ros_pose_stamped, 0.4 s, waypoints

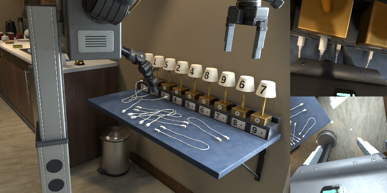R 418 -434 491, 0 0 -100, 0 -100 0, 110. L 578 549 39, 43 16 -89, 34 -94 0, 25. Base. Camera -110 -1040 604, 34 88 -33, 94 -35 3
right_pose: {position: {x: 0.4181, y: -0.4337, z: 0.4914}, orientation: {x: -1.000, y: 0.000, z: 0.000, w: 0.000}}
right_gripper: {position: 0.1100}
left_pose: {position: {x: 0.5776, y: 0.5494, z: 0.0386}, orientation: {x: -0.958, y: -0.167, z: -0.230, w: 0.041}}
left_gripper: {position: 0.0248}
base: {forward: 0.0000, left: 0.0000, turn_left: 0.000}

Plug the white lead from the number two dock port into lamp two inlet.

right_pose: {position: {x: 0.4169, y: -0.4344, z: 0.4919}, orientation: {x: -1.000, y: 0.000, z: 0.000, w: 0.000}}
left_pose: {position: {x: 0.5148, y: 0.5159, z: 0.1132}, orientation: {x: -0.968, y: -0.090, z: -0.234, w: 0.022}}
base: {forward: -0.0003, left: 0.0000, turn_left: 0.001}
